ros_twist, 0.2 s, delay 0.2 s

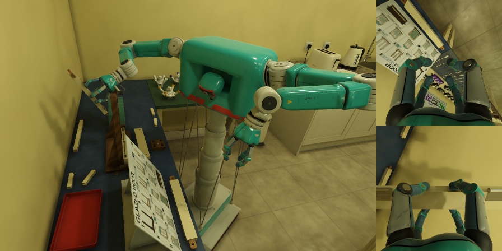R 497 -394 1111, 87 -20 -46, 32 -49 81, 55, tips 0 -33 122, 33 0 122, 0 35 122, -35 0 122. L 410 301 1108, 29 -15 -95, -83 45 -33, 42, tips 0 27 123, 27 0 123, 0 -28 123, -28 0 123. Base. Camera 957 508 1585, -67 -50 -55, -63 77 7

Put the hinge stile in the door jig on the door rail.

right_twist: {linear: {x: -0.094, y: 0.114, z: -0.071}, angular: {x: 0.25, y: -0.59, z: -0.33}}
right_gripper: {position: 0.041}
right_thumb: {thumb_x: 0.000, thumb_y: 0.000, thumb_z: 0.000}
right_index: {index_x: 0.000, index_y: 0.000, index_z: -0.005}
right_middle: {middle_x: 0.000, middle_y: 0.000, middle_z: -0.005}
right_ring: {ring_x: 0.000, ring_y: 0.000, ring_z: 0.000}
left_twist: {linear: {x: 0.000, y: 0.000, z: 0.000}, angular: {x: 0.00, y: 0.00, z: 0.00}}
left_gripper: {position: 0.042}
left_thumb: {thumb_x: 0.000, thumb_y: 0.000, thumb_z: 0.000}
left_index: {index_x: 0.000, index_y: 0.000, index_z: 0.000}
left_middle: {middle_x: 0.000, middle_y: 0.000, middle_z: 0.000}
left_ring: {ring_x: 0.000, ring_y: 0.000, ring_z: 0.000}
cmd_vel: {linear: {x: 0.000, y: 0.000}, angular: {z: 0.00}}
